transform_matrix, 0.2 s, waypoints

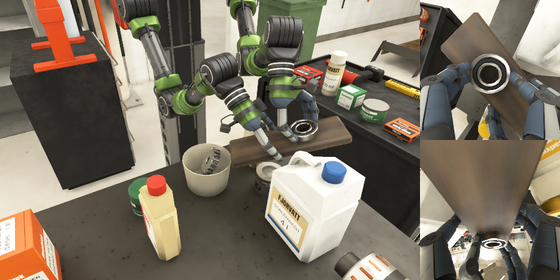R 727 -86 1145, 29 57 -77, -89 46 0, 93, tips 0 -58 146, 12 53 147, -12 53 147. L 759 -25 1192, 35 37 -86, 32 -91 -26, 64, tips 0 41 145, 12 -41 146, -12 -40 146. Camera 1165 -509 1601, -70 37 -61, 48 88 -1
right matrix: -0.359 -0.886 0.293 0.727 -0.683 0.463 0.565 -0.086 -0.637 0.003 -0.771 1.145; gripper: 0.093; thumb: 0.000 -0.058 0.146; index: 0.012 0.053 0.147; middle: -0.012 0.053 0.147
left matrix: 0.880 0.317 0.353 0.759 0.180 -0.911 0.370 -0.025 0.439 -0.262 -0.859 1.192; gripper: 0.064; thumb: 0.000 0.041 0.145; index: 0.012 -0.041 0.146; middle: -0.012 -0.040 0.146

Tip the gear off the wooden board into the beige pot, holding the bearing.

right matrix: -0.360 -0.886 0.292 0.725 -0.670 0.463 0.580 -0.088 -0.649 0.014 -0.760 1.149; gripper: 0.079; thumb: 0.000 -0.022 0.144; index: 0.012 0.027 0.145; middle: -0.012 0.017 0.142
left matrix: 0.874 0.321 0.365 0.757 0.176 -0.909 0.377 -0.027 0.453 -0.265 -0.851 1.196; gripper: 0.049; thumb: 0.000 0.024 0.142; index: 0.012 -0.027 0.145; middle: -0.012 -0.028 0.145
